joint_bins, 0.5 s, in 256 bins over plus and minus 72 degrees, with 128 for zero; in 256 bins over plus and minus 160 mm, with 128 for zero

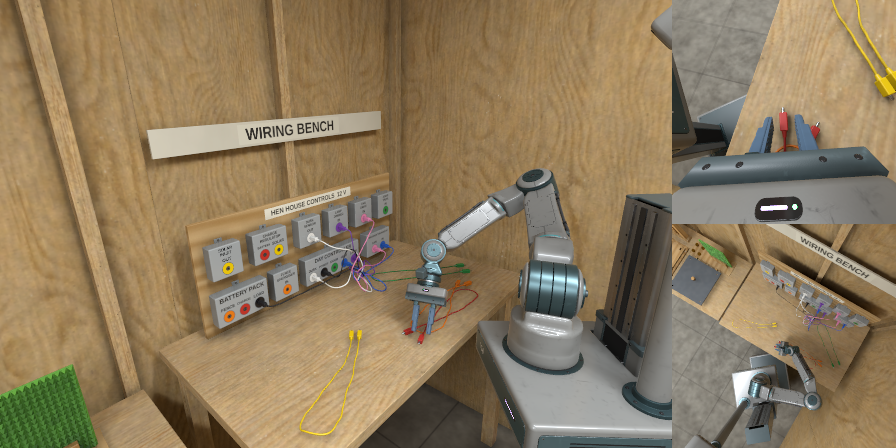R joints 112 66 71 135 -46 44 -77, 309 -166 36, 20 53 -82, 94 -35 0, 30. Torso joints 520. Base. Camera 445 765 658, 9 -95 -31, -100 -8 -5

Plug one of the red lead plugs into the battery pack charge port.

127 129 125 128 126 126 128 70 128 128 128 128
